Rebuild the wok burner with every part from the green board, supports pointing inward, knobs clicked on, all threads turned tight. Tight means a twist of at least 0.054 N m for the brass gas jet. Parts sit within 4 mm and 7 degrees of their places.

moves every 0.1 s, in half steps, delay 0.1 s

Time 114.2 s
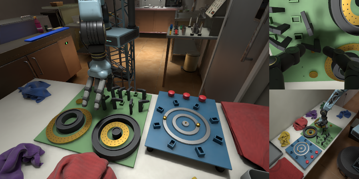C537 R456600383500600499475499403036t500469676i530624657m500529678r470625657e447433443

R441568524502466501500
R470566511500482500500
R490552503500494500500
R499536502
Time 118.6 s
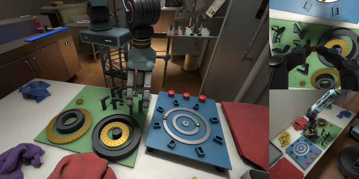C537 R511580361500600500480500402010t500483676i530596675m500516678r470597676e473440443

R604518460500508500500t500506498i500501500m500491497r500501499
R602522461498508499500t500505498m500492497
R599532462498506499500i500502499m500493497r500502499
R597540463498506499500m500492497
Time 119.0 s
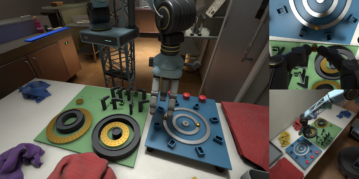C537 R532585353499600501475500403010t500483676i530598675m500516678r470598675e486452437

R591554466499506497500t500506498i500501500m500491497r500501500
R584562467499506497500t500507497i500498501m500490496r500498501
R565568477498504499500i500497502r500497502
R546568482498504499500i500497501r500497502
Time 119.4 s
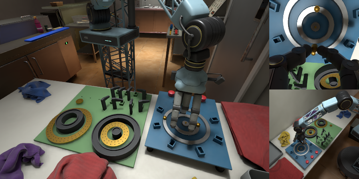C537 R549597346499600501471501404009t500483676i530597675m500516678r470597675e497470431

R525562491i500497501r500497501
R511550494
R503532497
R500518500t500505499i500501500m500493498r500501500
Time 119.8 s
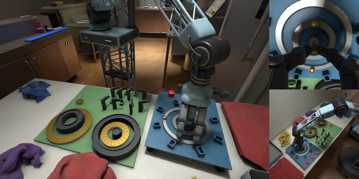C537 R553607345500600501470501405009t500483676i530594676m500516678r470594676e500479428

R498506499t500503499i500506497m500495499r500506498
R497502501i500509495r500509496
Ri500510495r500510495
Ri500508496r500508495
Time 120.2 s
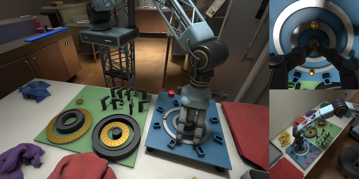C537 R553608345500600500470500405010t500483676i530603672m500517678r470603673e500479428

hold
Ri500503498r500503498
R499500502
R499504504
R498508506
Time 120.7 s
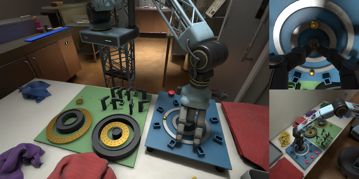C537 R553609345500600500470500405010t500483676i530608669m500517678r470608669e500479428

R499510504i500501499r500501499
R500510500
R500508500
R500506500
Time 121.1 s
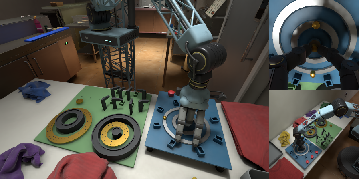C537 R553611345500600500470500405010t500483676i530609668m500517678r470609668e501480428

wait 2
Rt500502500m500497499
Rt500500501m500500501
Rt500499500m500501500
hold
Rt500499499m500501499
Rt500498500m500501500
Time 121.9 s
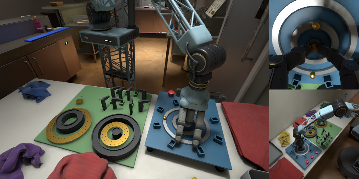C537 R553611345500600500470500405013t500482676i530609668m500518679r470609668e501480428

Rt500496500m500504500
hold
Ri500506496m500502500r500506496
Ri500510493r500510493
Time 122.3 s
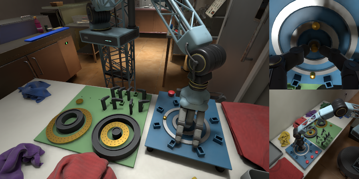C537 R553611345500600500470500405020t500478676i530611667m500521679r470611667e501480428

R498500495i500511492m500499500r500511492
R496504483i500509493r500509493
R503504475498500499500r500506495
R518504477i500503497
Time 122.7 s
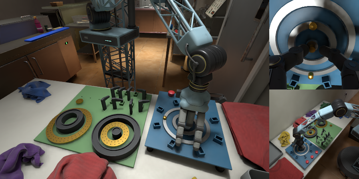C537 R553612343500600500470500405023t500474677i530622659m500521678r470622659e500482426

R528500494t500504499
R526500526t500506498
R509498542
R483496532t500501500i500501500
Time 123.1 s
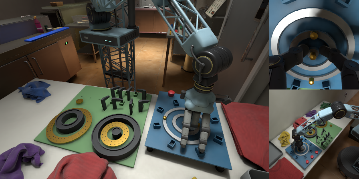C537 R557612346500600499470499405020t500478676i530624657m500521679r470624657e503482428

R464498516
R457502515
R464502503m500495498
R474498474m500493498
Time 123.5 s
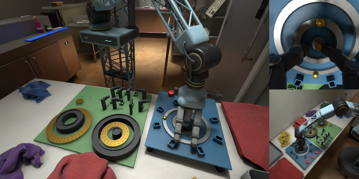C537 R550612348500600499470499405021t500478676i530625657m500522679r470624657e500476429

R489502457m500497499
R515502469
R534498486m500501500
R545498486
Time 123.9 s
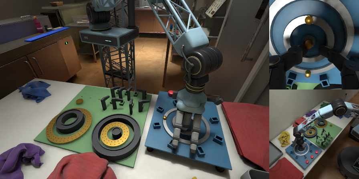C537 R552612343500600500470500405023t500473678i530625657m500519678r470624657e500482426

R538500496t500506498
R526500526t500507497
R507496542t500504498
R483496532t500501500r500501499
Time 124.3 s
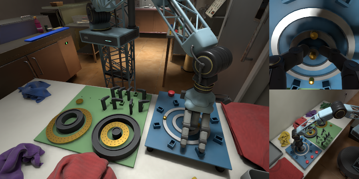C537 R557612346500600499470499405019t500478675i530624657m500521678r470624657e503482428

R465500516t500499501
R457502515
R462500504m500495499
R472498474m500493499
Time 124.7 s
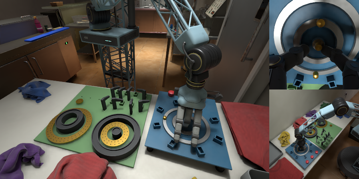C537 R550612348500600499470499405022t500477676i530624657m500523678r470625657e499476429

R491502458m500496500
R516502470m500499500
R534498486m500501500
R543496485t500503499
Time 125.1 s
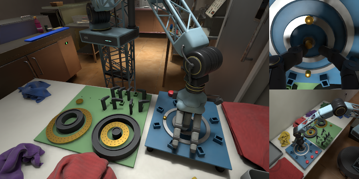C537 R551612343500600500470500405023t500473677i530624657m500519678r470625657e500482426

R539500494t500506498
R526500526t500507498
R509498542
R485496533t500501500
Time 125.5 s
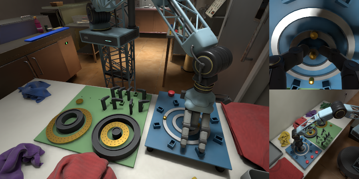C537 R557612346500600499470499405019t500478676i530624657m500521678r470625657e503482428

R465500516t500499500
R457502515m500497499
R462502504
R472498474m500493498
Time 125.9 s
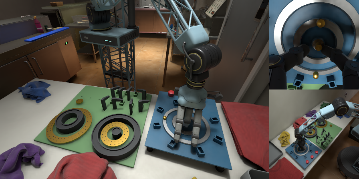C537 R550612348500600499470499405022t500478676i530624657m500523679r470625657e500476429

R489502457m500496499
R515502469m500499500
R534498486m500501500
R543496485t500503499
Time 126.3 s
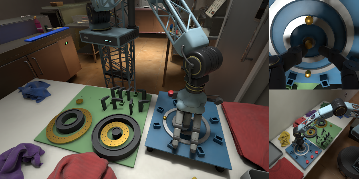C537 R552612343500600500470500405024t500473677i530624657m500520678r470625657e500482426

R536500495t500506498
R526500526t500507498
R509498542t500505499
R485496533t500501500
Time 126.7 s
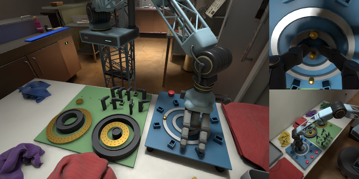C537 R557612346500600499470500405019t500478675i530624657m500521678r470625657e503482428

R465500516
R457500515m500497500
R462500504m500494499
R472498474m500493499
